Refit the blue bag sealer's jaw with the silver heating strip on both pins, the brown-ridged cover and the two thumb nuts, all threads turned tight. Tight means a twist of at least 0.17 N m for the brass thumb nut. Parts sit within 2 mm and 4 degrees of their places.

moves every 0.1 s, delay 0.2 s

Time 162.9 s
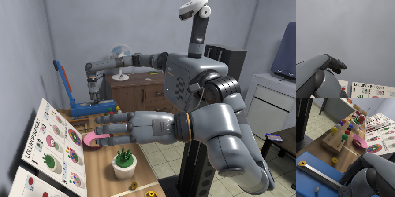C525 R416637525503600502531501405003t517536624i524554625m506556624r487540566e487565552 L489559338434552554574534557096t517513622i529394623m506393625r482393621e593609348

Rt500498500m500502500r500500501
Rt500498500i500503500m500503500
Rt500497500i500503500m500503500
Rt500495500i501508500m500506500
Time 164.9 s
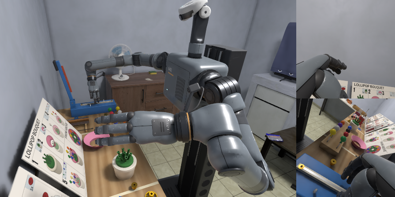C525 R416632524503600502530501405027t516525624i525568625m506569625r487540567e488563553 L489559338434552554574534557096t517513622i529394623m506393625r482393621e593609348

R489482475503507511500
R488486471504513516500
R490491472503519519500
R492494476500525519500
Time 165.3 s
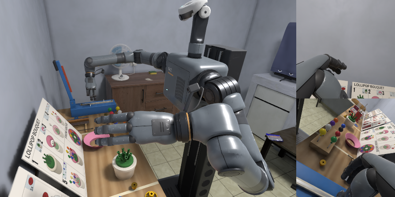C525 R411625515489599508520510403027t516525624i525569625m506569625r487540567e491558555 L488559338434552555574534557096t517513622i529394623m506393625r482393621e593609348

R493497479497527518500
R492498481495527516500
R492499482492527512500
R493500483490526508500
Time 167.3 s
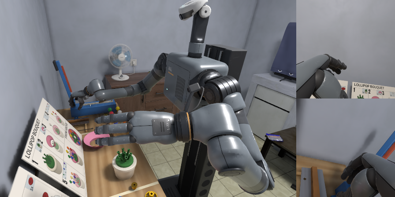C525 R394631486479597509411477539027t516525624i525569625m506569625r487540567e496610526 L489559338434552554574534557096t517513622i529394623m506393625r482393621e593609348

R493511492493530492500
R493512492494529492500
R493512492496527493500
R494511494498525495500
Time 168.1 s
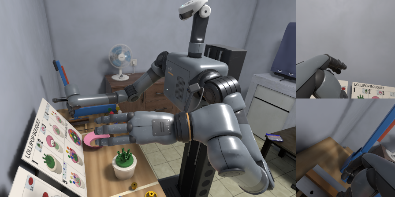C525 R389641480500600502463498593027t516525624i525569625m506569625r487540567e480606495 L489559338434552554574534557096t517513622i529394623m506393625r482393621e593609348

hold
R500500500500500500500
hold
R501503500
R504512500
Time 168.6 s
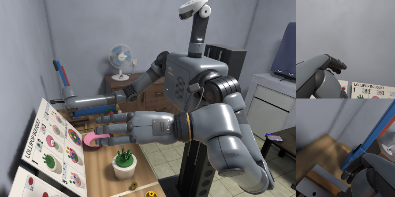C525 R389642479500600502465498594027t516525624i525569625m506569625r487540567e479606493 L489559338434552554574534557096t517513622i529394623m506393625r482393621e593609348

R506520500e506505505
R505519500
R502514501
hold
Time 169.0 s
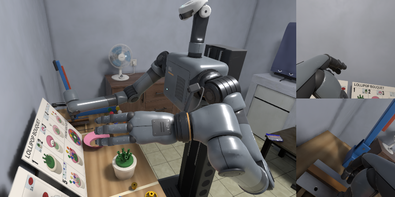C525 R391649479500600502465498594027t516525624i525569625m506569625r487540567e481607494 L489559338434552554574534557096t517513622i529394623m506393625r482393621e593609348

hold
Rt500502500i500498500m500498500
Rt500506500i499495500m500494500
hold
Rt500506500i499494500m500494500
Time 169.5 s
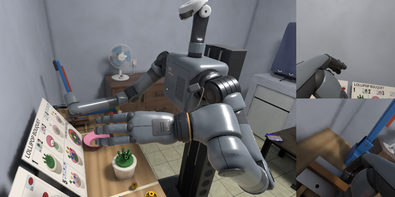C525 R391650480500600502465498594025t516526624i525568625m506568625r487540567e482608494 L489559338434552555574534557096t517513622i529394623m506393625r482393621e593609348

Rt500505500i499494500m500494500
Rt500501500i499494500m500499500
Rt501505498i500498499m500498498r500500499
Rt501510497i500497498m500496497r500500497
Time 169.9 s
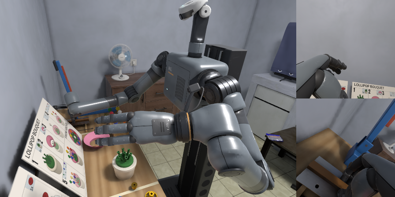C525 R391650480500600502465498594015t516530624i525561625m506562626r487540567e481608494 L489559338434552555574534557096t517513622i529394623m506393625r482393621e593609348

Rt502515496i500496498m500494498
R500499500t502513496i500495498m500494498r500500497
R500497500i500494498r500500497
R500493500r500500497
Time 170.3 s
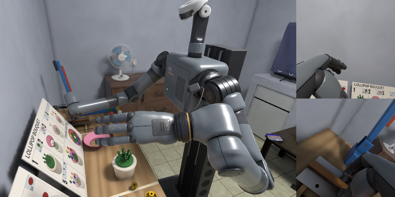C525 R391650480500600502465498594013t517532624i525562625m506562625r487540564e481608494 L489559338434552554574534557096t517513622i529394623m506393625r482393621e593609348

R500490500t501511497r500500497
R500488500
R500486500r500500497
R500488500
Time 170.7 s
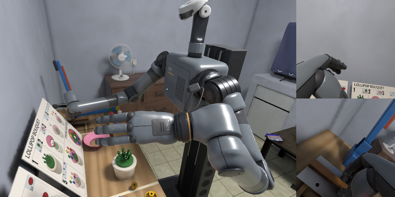C525 R391647479500600502465498594013t517532623i525562625m506562625r487540561e481607494 L489559338434552554574534557096t517513622i529394623m506393625r482393621e593609348

hold
Rr500501498
hold
hold
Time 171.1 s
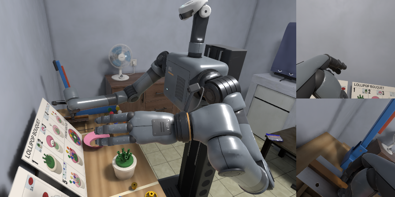C525 R391644479500600502465498594013t517532623i525562625m506562625r487541557e481607495 L489559338434552554574534557096t517513622i529394623m506393625r482393621e593609348

R500492501r500502499
R502482503500499500500
R507472507499499503500
R514467513498499507500
R522467520497498510500
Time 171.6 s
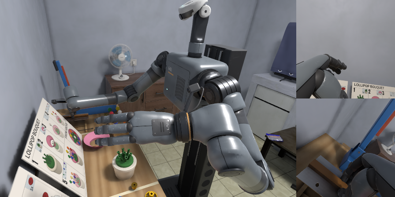C525 R391639480499600502464498593013t517532623i525562625m506562625r486543556e481607497 L488559338434552555574534557096t517513622i529394623m506393625r482393621e593609348

R529470527496497513500
R534475531497498511500e535517537
R536480534498498507500e534512535
R535487535499498503500e534509531
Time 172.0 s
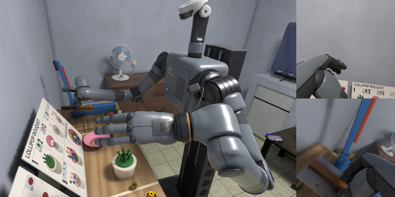C525 R401626489483598497462496592013t517532623i525562625m506562625r486543556e494615510 L489559338434552555574534557096t517513622i529394623m506393625r482393621e593609348

R533492538500499501500e534507529
R528498540502499498500
R522503541503499494500
R512508538504500490500
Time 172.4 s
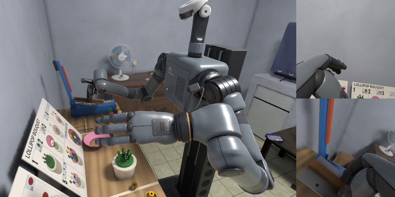C525 R416620505478597496460495592013t517532623i525562625m506562625r486543556e508618522 L489559338434552555574534557096t517513622i529394623m506393625r482393621e593609348

R502511533505500488500
R494515526505500488500
R489518520504501490500
R490519513t500512497e493495504
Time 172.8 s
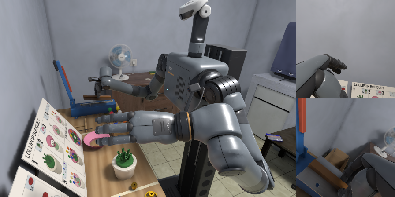C525 R421624520492600501459496591013t517532623i525562625m506562625r486543556e510616528 L489559338434552555574534557096t517513622i529394623m506393625r482393621e593609348

R493517507501500498500
R497511503
R499504501
hold
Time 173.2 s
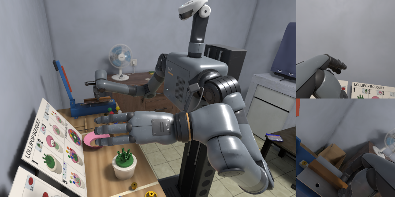C525 R417632525500600504459497591013t516532624i525562625m506562625r486543556e509615529 L489559338434552554574534557096t517513622i529394623m506393625r482393621e593609348

hold
hold
R499501501499502500500
R498502501499503500500
R498503500499502500500
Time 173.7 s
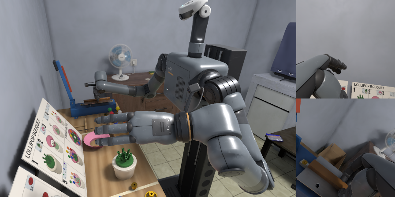C525 R417633525500600504459497591013t516532624i525562624m506562625r486543556e508615528 L489559338434552554574534557096t517513622i529394623m506393625r482393621e593609348

R499504500
R500504500
R501505500
R501505500
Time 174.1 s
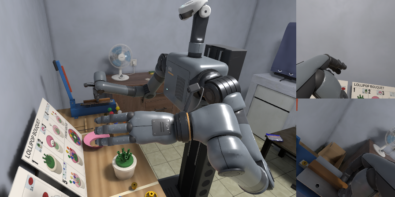C525 R416635525500600502461498592013t516532624i525562624m506562625r486543556e508615528 L489559338434552554574534557096t517513622i529394623m506393625r482393621e593609348

R500505500
R500505500
R500505500
R500504500
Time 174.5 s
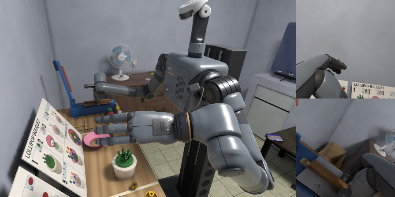C525 R416637525500600502461498592013t516532624i525562624m506562625r486543556e509615528 L489559338434552554574534557096t517513622i529394623m506393625r482393621e593609348

R500503500
hold
hold
hold
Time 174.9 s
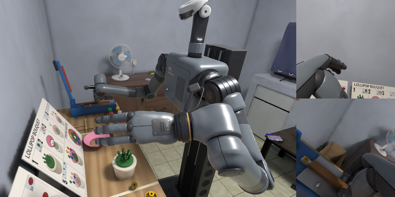C525 R416638525500600502461498592013t516532624i525562624m506562625r486543556e510616527 L489559338434552554574534557096t517513622i529394623m506393625r482393621e593609348

R500500500t501508498i500496499m500496499
Rt500502500i500499500m500499500
Rt500499500i500501500m500501500
Rt500499500i500501500m500501500
Rt500498500i500502500m500502500
Rt500498500i500503500m500503500
Rt500493500i501507500m500507500r500499503
Rt501490500i501510500m500510500r500499505
Rr500499505
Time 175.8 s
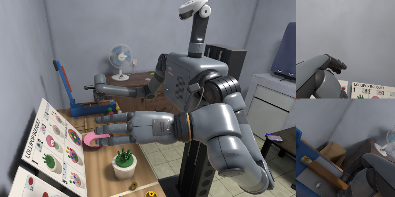C525 R416638525500600502461498592020t516528624i525565625m506565625r486543556e510616527 L489559338434552554574534557096t517513622i529394623m506393625r482393621e593609348

Rr500499505
Ri500501500r500499505
Rr500499504
Rr500499503
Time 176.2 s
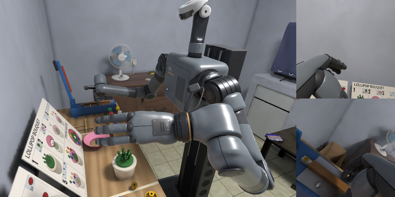C525 R416638525500600502461498592038t516519624i526574625m506574625r487541563e510616527 L489559338434552554574534557096t517513622i529394623m506393625r482393621e593609348

hold
hold
R501499500
hold
R500498500
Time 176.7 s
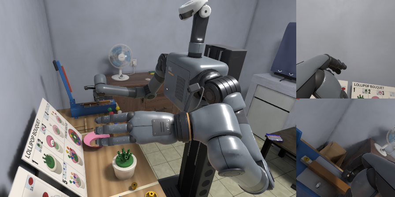C525 R417638525500600502461498592039t516519624i526574625m506574625r487540566e510616527 L489559338434552554574534557096t517513622i529394623m506393625r482393621e593609348

R500497500
R500493500
R500490500
R500487500
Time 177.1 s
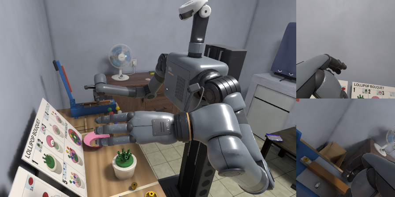C525 R417637525500600502461498592039t516519624i526574625m506574625r487540566e509616527 L489559338434552554574534557096t517513622i529394623m506393625r482393621e593609348

R500485500500499500500
R500484497500494501500
R501485494500489504500
R503489492501484510500
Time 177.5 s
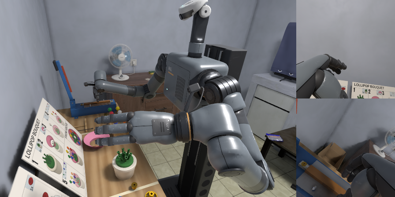C525 R416631525499600502458498591039t516519624i526574625m506574625r487540566e508615528 L488559338434552554574534557096t517513622i529394623m506393625r482393621e593609348

R506492489503481515500e536499521
R508495487504479519500e544496524
R508498486505479520500
R509500485506478519500
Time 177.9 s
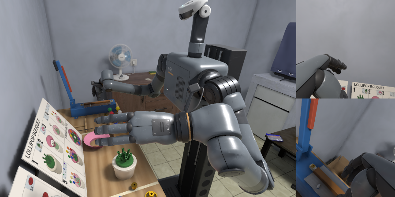C525 R418627520479598504437483576039t516519624i526574625m506574625r487540566e521614536 L489559338434552555574534557096t517513622i529394623m506393625r482393621e593609348

R510501483508476516500
R511503482510474509500e530480524
R512505481511473502500e518475526
R513507483512473499500e514472526
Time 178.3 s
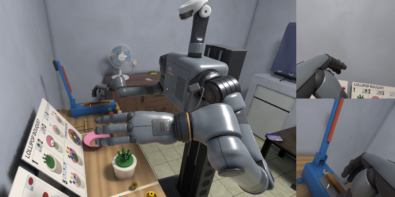C525 R421627512457590504419459542039t516519624i526574625m506574625r487540566e538608544 L489559338434552555574534557096t517513622i529394623m506393625r482393621e593609348

R514509485512473498500e511469525
R514511488511473495500e503464527
R514511490509475491500e492458529
R512512493507477485500
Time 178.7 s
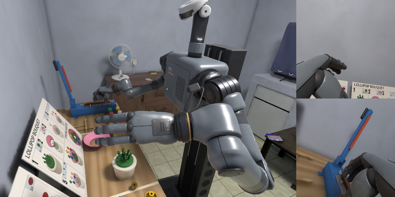C525 R427630507459591503409459505039t516519624i526574625m506574625r487540566e543595555 L489559338434552555574534557096t517513622i529394623m506393625r482393621e593609348

R511513496506478481500
R510515497504479479500t500501500
R510515499503481481500
R509515501501483485500
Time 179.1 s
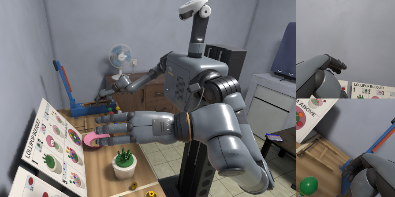C525 R432636504483599501406484471039t516519624i526574625m506574625r487540566e531571567 L489559338434552554574534557096t517513622i529394623m506393625r482393621e593609348

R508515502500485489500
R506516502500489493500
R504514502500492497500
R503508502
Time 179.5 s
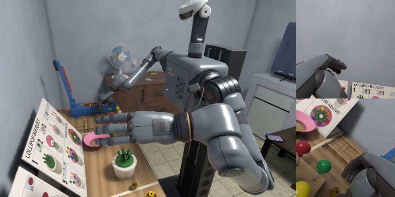C525 R436643504500600500413500451038t517520624i526574625m506574625r487540566e519554567 L489559338434552554574534557096t517513622i529394623m506393625r482393621e593609348

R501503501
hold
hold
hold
